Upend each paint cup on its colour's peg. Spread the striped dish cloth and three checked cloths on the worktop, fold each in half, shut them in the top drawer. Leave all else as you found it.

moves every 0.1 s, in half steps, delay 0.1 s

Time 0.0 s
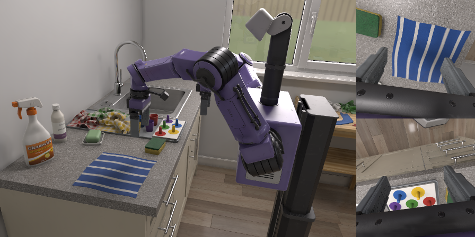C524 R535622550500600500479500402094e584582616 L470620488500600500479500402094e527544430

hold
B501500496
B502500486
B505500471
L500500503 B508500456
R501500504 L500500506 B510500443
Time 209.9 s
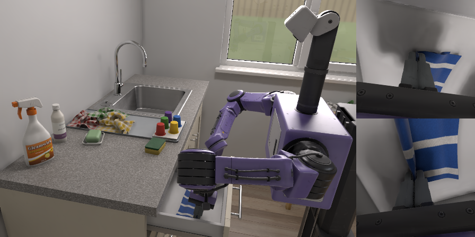C524 R537697512485599503403485521007e578621584 L526697462485599504403485521004e517595393

hold
R503496500500500497500 L501496499499500496500
R503490500499500493500 L501490499499500493500
R503484500498500489500 L501486499496500490500
R503480500498500489534 L503482497497500487536
R504482499497500487500 L504484499495500486500
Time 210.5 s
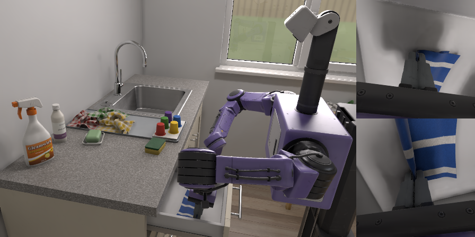C524 R537696512489599502403489521007e578621584 L526696461489599502403489521004e517594392

R504484499497500487500 L504484499497500484500
R504486499497500487500e499500499 L506486500498500486500
R504486499497500487500 L504486499498500489500
R504480499 L503480497498500491500
R500470500500500494500 L500470500
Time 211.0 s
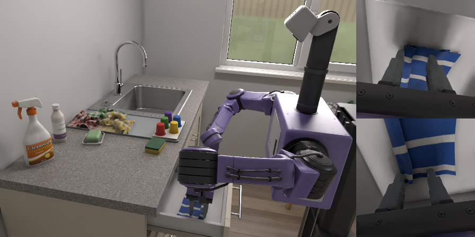C524 R538692512498600500402498521041e578619584 L527692461499600500402499521040e517592391

R497458500 L499458501
R496450501 L496450501e507474483
R496446501 L494444500
R494444502 L493442501
R493444501 L493444501
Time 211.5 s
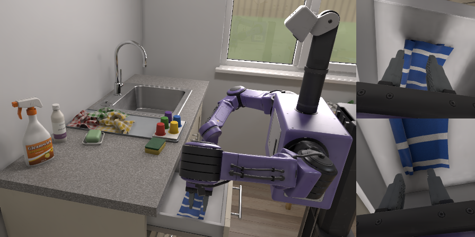C524 R538683512500600500402500521041e577616585 L527683461500600500402500521040e518588389

R493446501 L494448502
R494454500 L496456501
R496464501 L496464501
R497478500
L500488500
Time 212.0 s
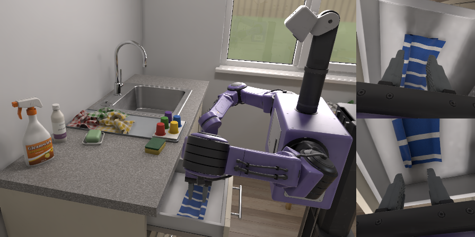C524 R536673512500600500402500521041e576611586 L525674462500600500402500521040e520581387

L500496500e499508493
Le499506496
hold
hold
R499506501499500499467 L499508501500500500468
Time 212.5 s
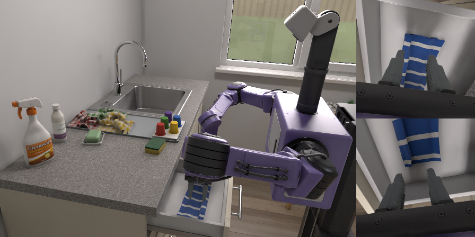C524 R536673512500600500402500521041e576610586 L525673462500600500402500521040e520581386

R497514500 L497516503500500497500
R494526500 L494526502
R490534498499500496500e495522494 L493532504499500496500
R489540499 L491538505499500496500
R489542499498500494500 L493544507
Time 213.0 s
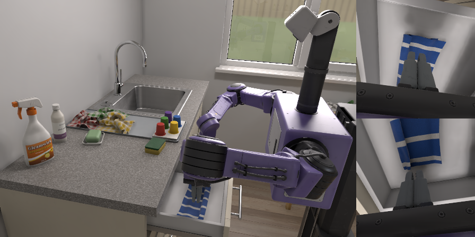C524 R535677512502600500402502521005e576612585 L524677462502600499402502521006e520584387

R490544498499500496500 L491546508502500496500
R490546498499500496500 L493546507502500496500
R492544497499500496500 L491544505e492536509
R493542498 L494542502499500496500
R497538500 L496538501
